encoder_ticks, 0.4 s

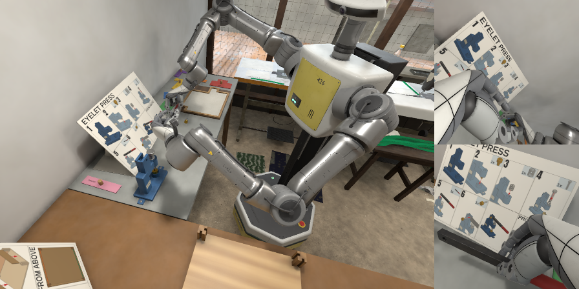R joints 99 75 -116 110 -130 35 -70, 627 -291 114, 12 32 -94, 94 -35 0, 6, tips 17 40 134, 25 63 135, 6 63 135, -11 46 61. L joints 47 23 -24 93 95 -55 66, 665 -74 275, -47 -88 5, -84 46 31, 17, tips 15 -27 134, 17 -75 135, 7 -47 80, -11 -44 72. Torso joints 695. Base. Camera 720 559 712, -27 -67 -69, -95 31 7
3169,2901,724,3296,564,2447,1252,6,17,40,134,25,63,135,6,63,135,-11,46,61,2585,2307,1781,3110,3127,1426,2796,17,15,-27,134,17,-75,135,7,-47,80,-11,-44,72,695,0,0,2048

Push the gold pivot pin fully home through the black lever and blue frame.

3237,2969,696,3251,699,2481,1172,0,19,64,124,23,51,130,6,51,129,-11,46,61,2599,2275,1644,3161,2904,1466,2832,18,15,-26,135,16,-75,136,7,-47,80,-11,-44,72,695,0,0,2048
